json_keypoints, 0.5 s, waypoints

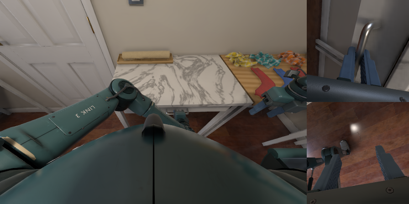R 306 -437 941, 0 2 -100, -16 -99 -1, 58. L 405 -131 760, 82 1 -58, 58 2 82, 11. Base. Head 0 54. Camera 102 0 1301, 58 0 -81, 0 -100 0
{"right": {"points": [306.5, -438.6, 1061.3, 312.6, -398.1, 941.9, 299.8, -475.4, 940.8]}, "left": {"points": [306.5, -132.3, 829.0, 413.4, -130.4, 772.4, 395.8, -131.1, 747.3]}, "base": [0.0, 0.0, 0.000], "head": [0.001, 0.950]}

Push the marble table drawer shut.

{"right": {"points": [307.2, -438.3, 1061.3, 312.8, -397.8, 941.9, 300.0, -475.1, 940.8]}, "left": {"points": [307.6, -132.3, 828.7, 420.6, -130.1, 780.8, 390.9, -131.4, 738.6]}, "base": [-0.4, 0.2, 0.000]}
